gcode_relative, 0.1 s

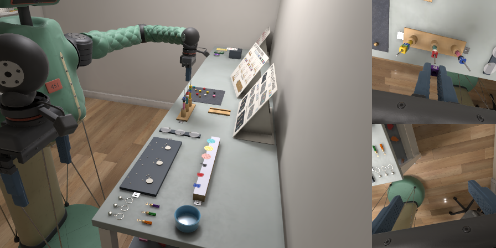R 508 -538 1191, 0 0 -100, 0 -100 0, 110. L 561 449 1058, 0 0 -100, -2 -100 0, 12. Base. Camera 834 -859 1526, -18 86 -48, 97 23 4

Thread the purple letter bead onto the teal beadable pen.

T2 G91 G1 X-0.1 Y0.0 Z-2.1 A0.0 B0.0 C0.0 S8.8
